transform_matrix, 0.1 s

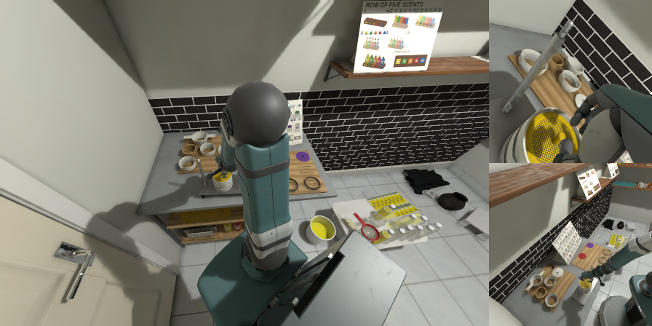R 464 -113 953, 6 -1 -100, 95 -31 6, 13, tips 17 27 106, 17 66 108, 6 44 73. Base. Head -39 49. Camera 0 123 1598, 51 -42 -75, -63 -77 0
matrix: 0.309 0.949 0.057 0.464 0.951 -0.309 -0.015 -0.113 0.004 0.059 -0.998 0.953; gripper: 0.013; thumb: 0.017 0.027 0.106; index: 0.017 0.066 0.108; middle: 0.006 0.044 0.073
base: 0.000 0.000 0.000
head: -0.688 0.849

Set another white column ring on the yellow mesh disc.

matrix: 0.309 0.949 0.056 0.464 0.951 -0.309 -0.014 -0.113 0.004 0.058 -0.998 0.963; index: 0.017 0.067 0.108; middle: 0.006 0.043 0.073
